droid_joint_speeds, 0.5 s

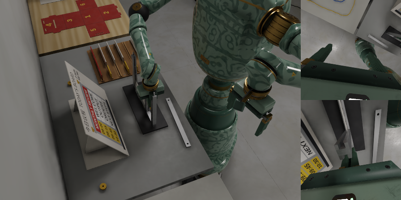R joints 76 8 -101 77 -130 87 -30, 446 1 120, 0 1 -100, -98 21 0, 3. L joints 119 77 -95 108 153 -137 84, 380 420 440, 0 0 -100, 0 -100 0, 110. Torso joints 424. Base. Camera 903 705 1155, -35 -54 -77, -84 55 0

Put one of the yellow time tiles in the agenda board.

[-0.02, 0.00, -0.01, -0.02, 0.00, -0.02, 0.00, 1.00, 0.00, 0.00, 0.00, 0.00, 0.00, 0.00, 0.00, 0.00, 0.000, 0.000, 0.000, 0.000]
